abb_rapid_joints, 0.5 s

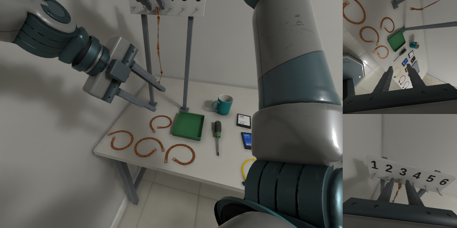R joints 136 41 -114 96 -119 104 86, 696 -456 510, 51 -72 -47, -79 -61 8, 40. L joints 143 -1 -123 106 9 24 47, 422 -248 330, -11 -67 -74, 22 -74 64, 50. Torso joints 596. Camera 121 -56 571, 59 -49 -65, -64 -77 0
T_ROB_R: MoveAbsJ [135.8,41.3,-114.3,95.5,-118.8,104.1,86.1], vmax, fine, tool0;
T_ROB_R: g_MoveTo 40.3;
T_ROB_L: MoveAbsJ [143.2,-0.9,-122.7,106.2,9.4,24.0,46.7], vmax, fine, tool0;
T_ROB_L: g_MoveTo 49.9;
Set_torso [596.0];

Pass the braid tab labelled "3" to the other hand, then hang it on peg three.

T_ROB_R: MoveAbsJ [139.4,42.0,-111.7,107.6,-114.8,103.9,88.6], vmax, fine, tool0;
